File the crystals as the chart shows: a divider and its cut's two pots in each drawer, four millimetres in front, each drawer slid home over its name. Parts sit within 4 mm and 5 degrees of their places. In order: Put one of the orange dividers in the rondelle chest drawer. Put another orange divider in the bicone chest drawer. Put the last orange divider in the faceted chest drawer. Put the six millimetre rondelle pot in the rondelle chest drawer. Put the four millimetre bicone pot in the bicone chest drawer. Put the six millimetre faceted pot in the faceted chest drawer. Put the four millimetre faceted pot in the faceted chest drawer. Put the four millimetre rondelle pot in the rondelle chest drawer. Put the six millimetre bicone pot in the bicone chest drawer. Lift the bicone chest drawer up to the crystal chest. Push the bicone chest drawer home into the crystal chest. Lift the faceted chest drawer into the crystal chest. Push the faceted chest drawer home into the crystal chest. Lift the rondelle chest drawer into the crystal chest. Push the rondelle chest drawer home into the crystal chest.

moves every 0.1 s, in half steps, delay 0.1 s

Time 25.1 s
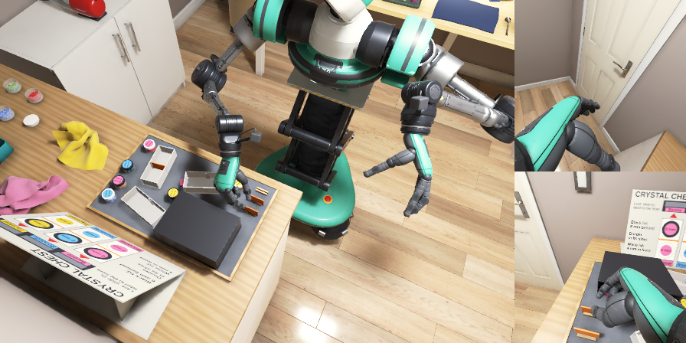C558 R493731363546583468445498416005t515532625i515562626m506543575r490540566l479539559e459721477 L574676342437565457433484573096t515512623i521394624m504394625r487393622l472396602e661680398

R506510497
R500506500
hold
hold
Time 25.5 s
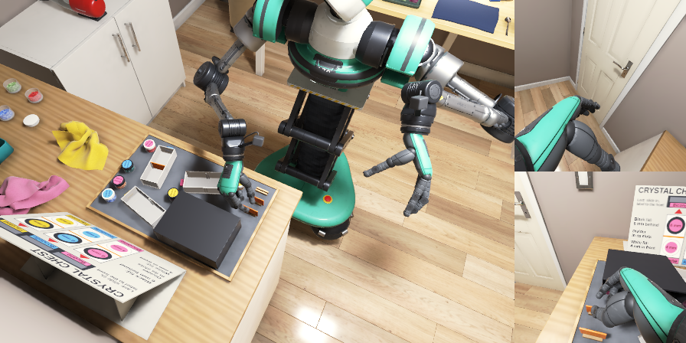C558 R495733363547583468445499416005t515532625i515562626m506543575r490540566l479539559e461722476 L574676343437565457433484573096t515512623i521394624m504394625r487393622l472396602e661680398

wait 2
R501512503498502499500
R503524504496502500500
R503530504
R502526501
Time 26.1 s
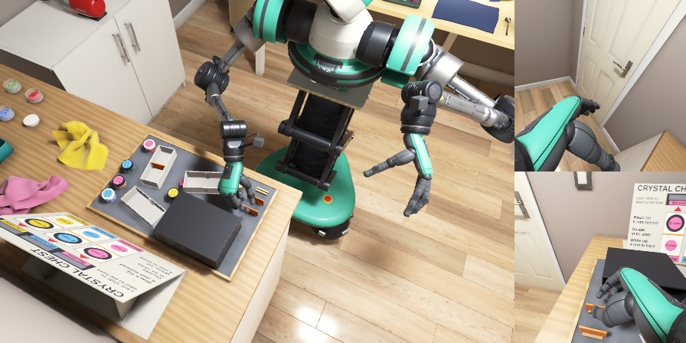C558 R495735363546582467444498417005t515532625i515562626m506543575r490540566l479539559e461723478 L574676342437565457433484573096t515512623i521394624m504394625r487393622l472396602e661680398

R500516500
hold
hold
Rt500504500i500496500
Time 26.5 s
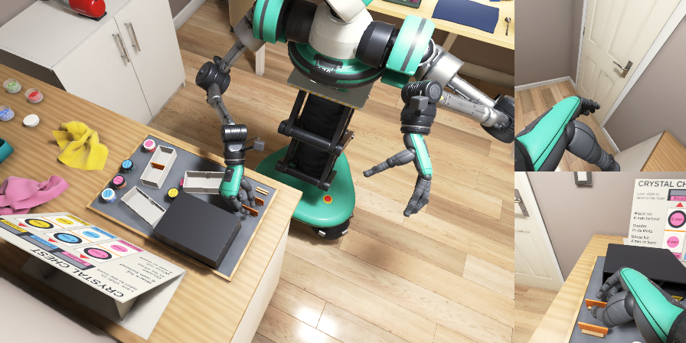C558 R495739363546582466445497417005t515532625i515562626m506543575r490540566l479539559e462725479 L574676342437565457433484573096t515512623i521394624m504394625r487393622l472396602e661680398

Rt501506500i501494500
Rt501506500i501494500
Rt500506500i501493500
R500498500t500506500i501494500
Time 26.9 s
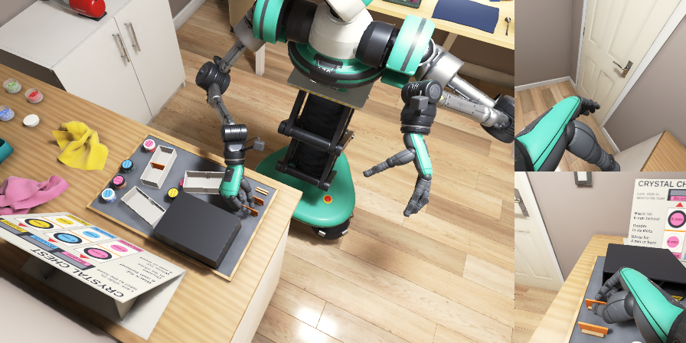C558 R495739363546582466445497417000t515538625i516556626m506543575r490540566l479539559e462725479 L574676343437565457433484573096t515512623i521394624m504394625r487393622l472396602e661680398

R500488500t500503499i500496499e492492498
R499474502500502500500t500507497i501492497m500500498r500500498l500500499
R492456507500508500500t501509496i501493497m500500497r500500497l501500497
R484444514500516500500t501511496i501495498m500500497
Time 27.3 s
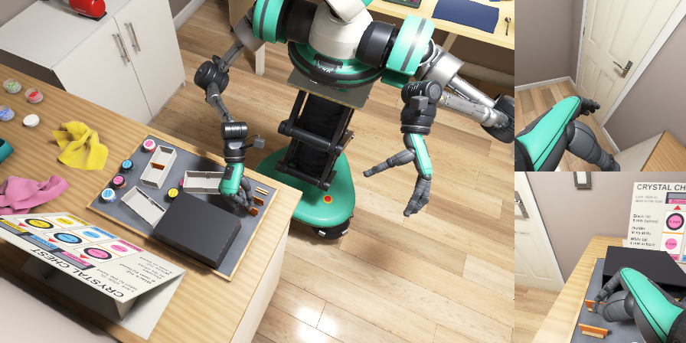C558 R495736363546582466443497418000t515538625i517551625m506543574r490540565l479539559e461723479 L574676342437565457433484573096t515512623i521394624m504394625r487393622l472396602e661680398

R474454520500526500500t501510497m500500497r500500497
R468474526500532500500i500497498m500500497r500500497l500500498
R464486529499536497500
R463490530499536497500m500500497r500500497l500500498
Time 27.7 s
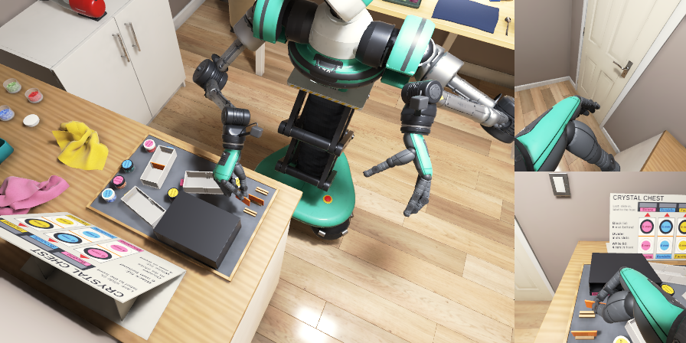C558 R488727368539582457428497430000t515538625i517550625m506543570r490540561l479539556e460723480 L574676343437565457433484573096t515512623i521394624m504394625r487393622l472396602e661680398

R464492529500536500500
R464490529502538501500t502510497m500500497r500501498l500501498
R464490529500538500500e500500504
R464490529500536500500
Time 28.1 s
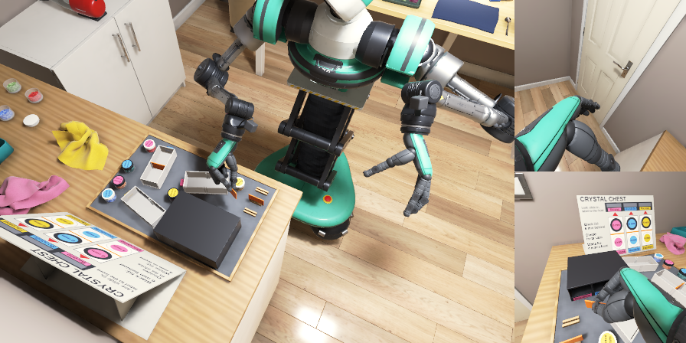C558 R480725374526581448412498452000t515538625i517550625m506543566r490540559l479540553e460724483 L574676343437565457433484573096t515512623i521394624m504394625r487393622l472396602e661680398

R464490529500536500500m500501498r499501499l500501499
R465490527500538500500
R464490526500538500500
R464490526500536500500
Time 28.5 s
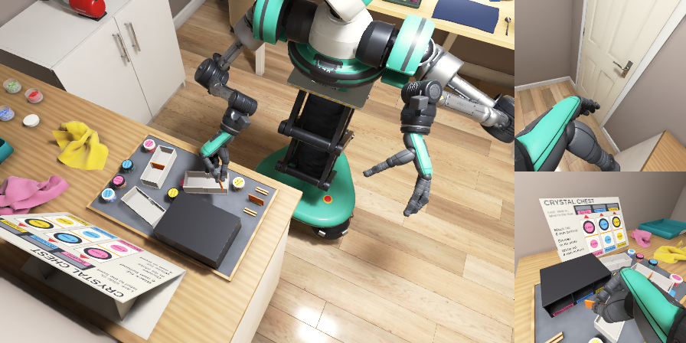C558 R472723379512581442403498478000t515538625i517550625m506544564r490541558l478541552e461725483 L574676343437565457433484573096t515512623i521394624m504394625r487393622l472396602e661680398

R465492527500536500500
R465494527500536500500e502498488
R467502523500534500500e502498492
R471514521502530501500e505504496
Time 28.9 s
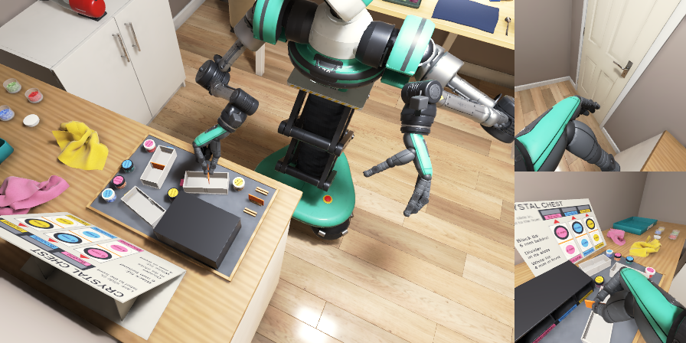C558 R464722385496580440400498504000t515538625i517550625m506544564r490542558l478541552e462725482 L574676343437565457433484573096t515512623i521394624m504394625r487393622l472396602e661680398

R482526513503520499500e507506504
R493528505501510498500e504508509
R497520501
R499514502
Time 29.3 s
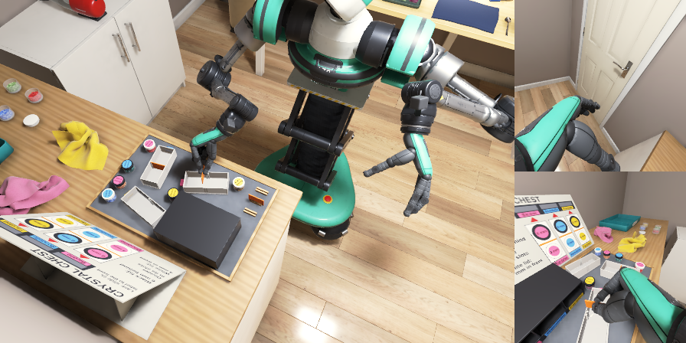C558 R460726387490581442401499516000t515538625i517550625m506544564r490542558l478541552e463726482 L574676343437565457433484573096t515512623i521394624m504394625r487393622l472396602e661680398

hold
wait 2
R503502499501500498500
R503504499502500496500
R503504499501500494500
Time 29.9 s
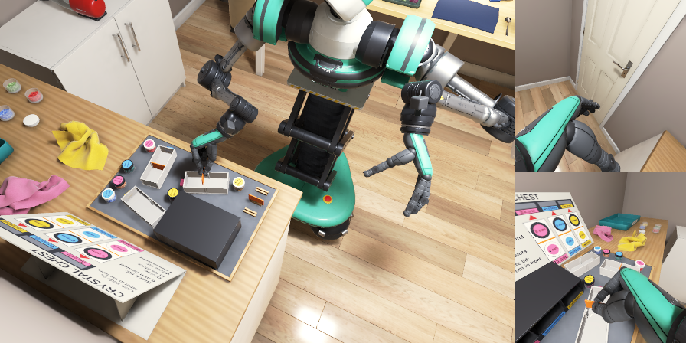C558 R460728387490581442401499516000t515538625i517550625m506544564r490542558l478541552e463727483 L574676343437565457433484573096t515512623i521394624m504394625r487393622l472396602e661680398

R503502499501500494500
R503502499
hold
hold
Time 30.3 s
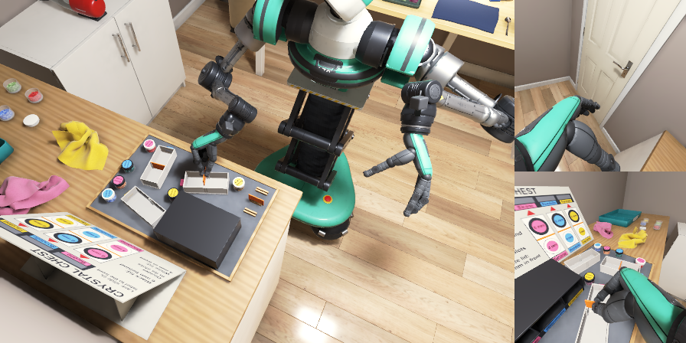C558 R461729387493582443401503516000t515538625i517550625m506544564r490542558l478541552e464727483 L574676343437565457433484573096t515512623i521394624m504394625r487393622l472396602e661680398

R500500500
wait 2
R500506500499500497500
R500512500
R500516500499500497500
R500516500
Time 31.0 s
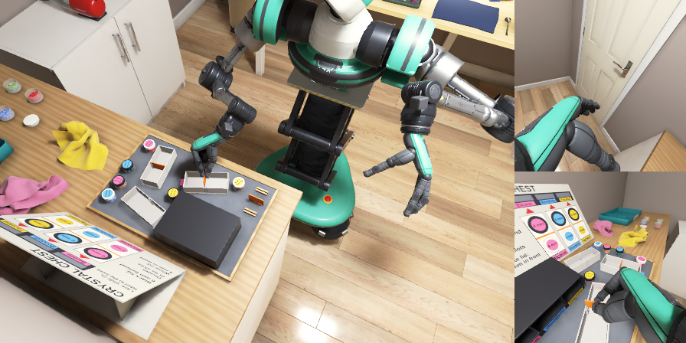C558 R461730387494582442401504516000t515538625i517550625m506544564r490542558l478541552e464728483 L574676343437565457433484573096t515512623i521394624m504394625r487393622l472396602e661680398

R500512500
R500506500
R500504500
hold
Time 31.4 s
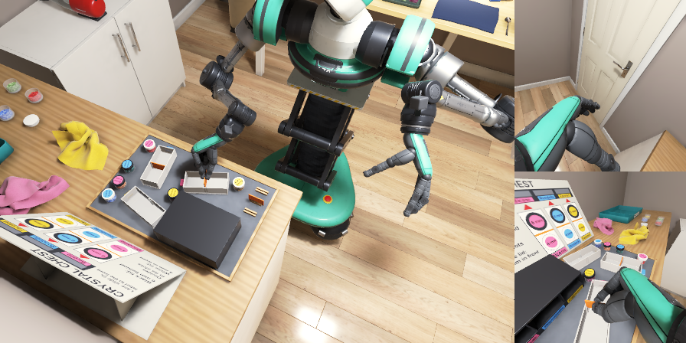C558 R461733387494581442401505516000t515538625i517550625m506544564r490542558l478541552e464728484 L574676343437565457433484573096t515512623i521394624m504394625r487393622l472396602e661680398

hold
hold
R500506500
R500514500
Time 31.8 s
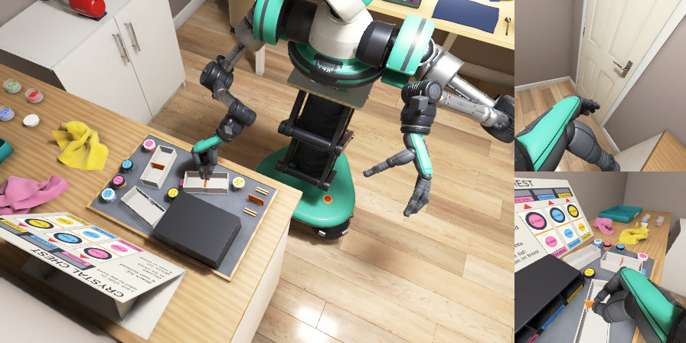C558 R461733387494581442401505516000t515538625i517550625m506544564r490542558l478541552e464729485 L574676343437565457433484573096t515512623i521394624m504394625r487393622l472396602e661680398

R502520501
R501524503
R499522502
R500518500t501508497i500498499r500501499
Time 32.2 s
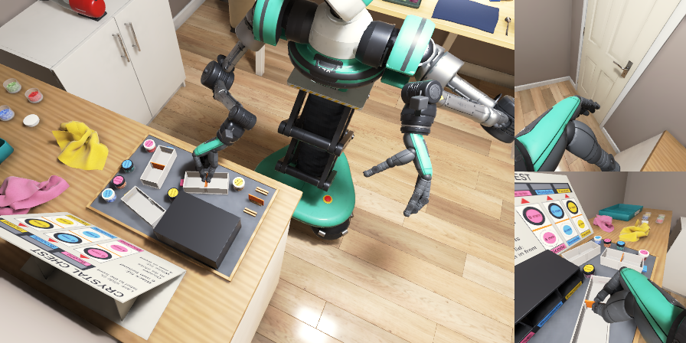C558 R461738387494582442401505516000t515538625i517550625m506544564r490542558l478541552e465730486 L574676343437565457433484573096t515512623i521394624m504394625r487393622l472396602e661680398

Rt500503499i500499500r500501500
R500506500t500499500i500501500r500499500
Rt500499500i500502500r500499500
Rt500498500i500502501
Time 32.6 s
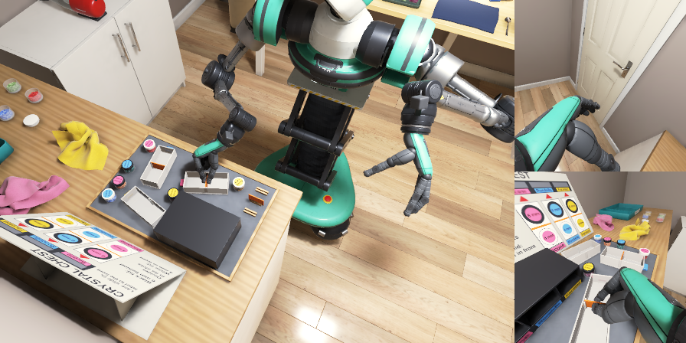C558 R461739387494581442401505517000t515536625i517550625m506544564r490541558l478541552e466730487 L574676343437564457433484573096t515512623i521394624m504394625r487393622l472396602e661680398

Rt500498500i499504501
Rt500496499i499509501m500500502r500500501l500500501
Rt500494499i499511500m500499505r500499504
Rt500496500i499508500m500501505l501497503
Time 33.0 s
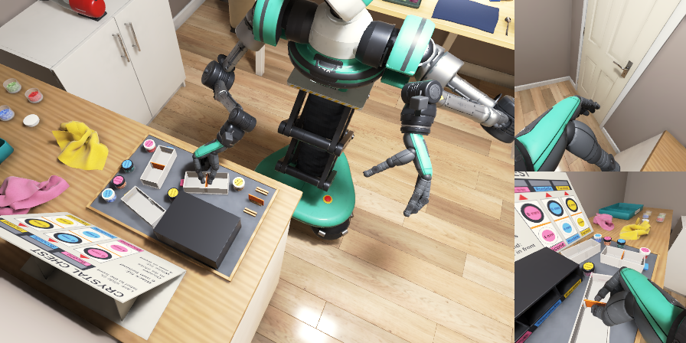C558 R461740387494581442401505516002t515533625i516555626m506544565r490541558l478541553e466730487 L574676343437565457433484573096t515512623i521394624m504394625r487393622l472396602e661680398

Rt499500500i499504500m500501504l501497504
Rt500503500m500501503r500500502l501498503
Rr500500502
Rm500500502r500500502l500500502
Rm500500502r500500502
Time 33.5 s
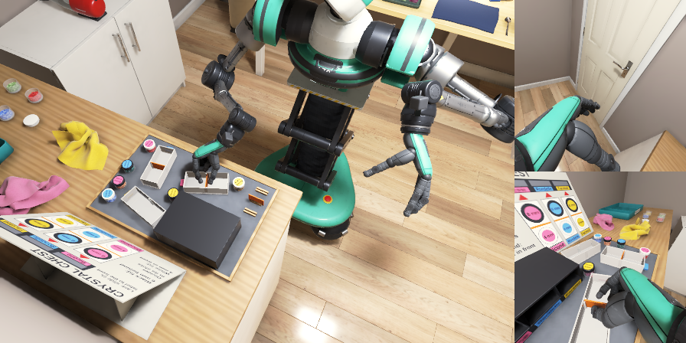C558 R461740387494581442401505516005t515533624i515561626m506545571r490540563l479538557e466730487 L574676343437565457433484573096t515512623i521394624m504394625r487393622l472396602e661680398

Rr500500502
R500498500m500499501r500500502l500501501
R500486500m500499501
R503472499l500501501
R508456498507494499500m500499501e488484476
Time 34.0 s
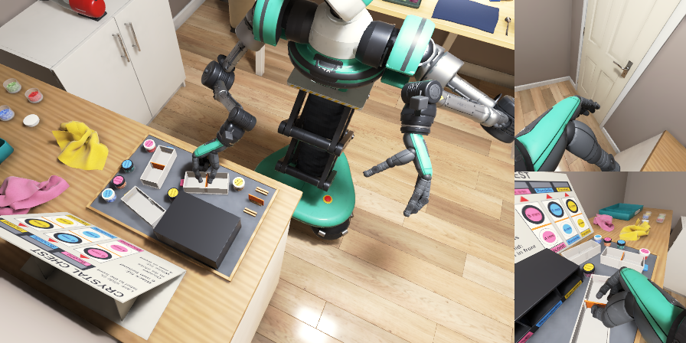C558 R461738387494581442401505516005t515533624i515561626m507544573r490540566l478539559e466730487 L574676343437565457433484573096t515512623i521394624m504394625r487393622l472396602e661680398

R515450492513486500500
R523464487520478501500
R529484484522472501500
R532494483523470503500
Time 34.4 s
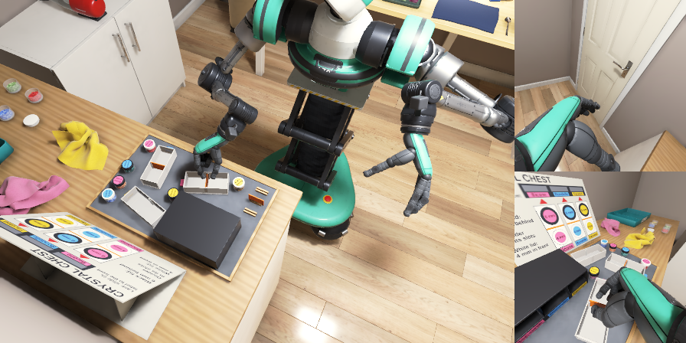C558 R465730385500587451400503505005t515533624i515561626m507543574r490540566l478539559e464726480 L574676343437565457433484573096t515512623i521394624m504394625r487393622l472396602e661680398

R534498484524470506500
R534498484524470506500
R534498484523470508500
R534498484523470508500
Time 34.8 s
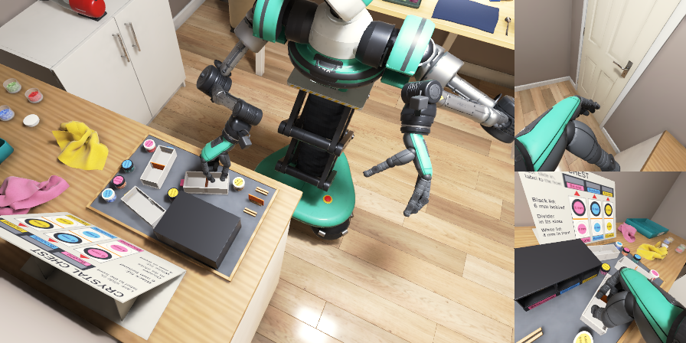C558 R472730382506595468401500483004t515533624i515561626m507543574r490540566l478539559e464723473 L574676343437565457433484573096t515512623i521394624m504394625r487393622l472396602e661680398

R534498484522472509500t500499500
R534498484521472511500
R536498483521470511500
R536498483520470513500e503476468
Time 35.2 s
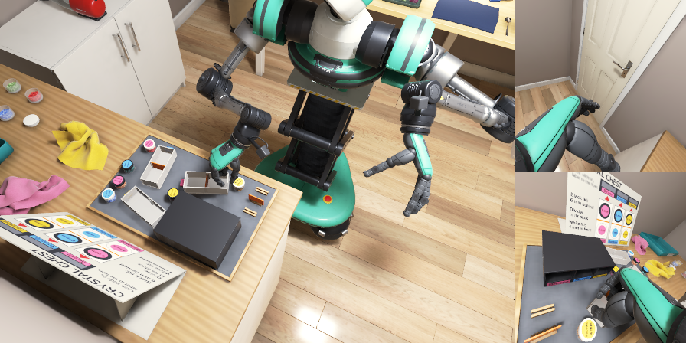C558 R479730379503599485407497462005t515532624i515561626m507543574r490540566l478539559e465720466 L574676343437565457433484573096t515512623i521394624m504394625r487393622l472396602e661680398

R535498485518470514500
R535498485517470516500
R537500486517472516500
R535500485516472517500
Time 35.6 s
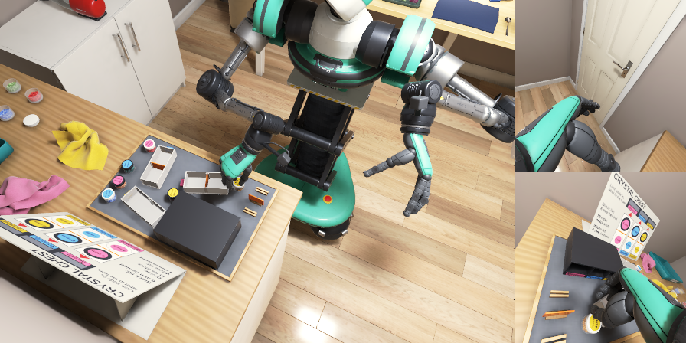C558 R487729376494600499419494442005t515532624i515561626m507543574r490540566l478539559e466715459 L574676343437565457433484573096t515512623i521394624m504394625r487393622l472396602e661680398

R538498484516470517500
R537498486515470519500
R537500486512470520500
R534502487510472519500
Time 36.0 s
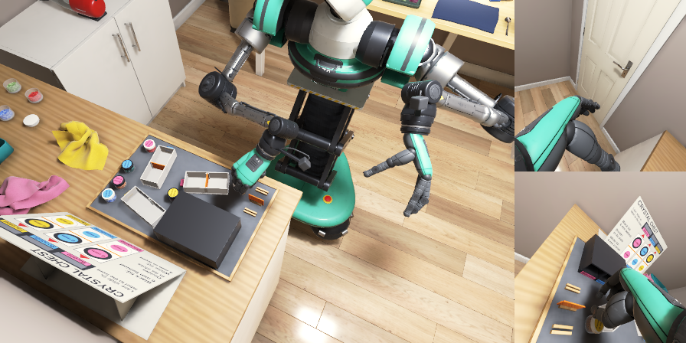C558 R494729373479597507434491425005t515532624i515561626m507543574r490540566l478539559e469712453 L574676342437565457433484573096t515512623i521394624m504394625r487393622l472396602e661680398

R533504488509476518500
R524510493506482514500
R515516497504488509500
R505514498503494504500
